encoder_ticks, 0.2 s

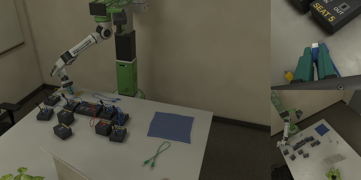R joints 37 68 128 67 -76 -95 4, 540 -284 73, 38 64 -67, 86 -51 0, 14. Torso joints 562. Base. Camera 2222 1055 1314, -79 -33 -51, -37 93 -3
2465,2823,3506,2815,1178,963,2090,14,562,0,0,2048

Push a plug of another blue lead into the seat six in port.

2364,2900,3481,2994,1184,1027,2053,0,562,0,0,2048
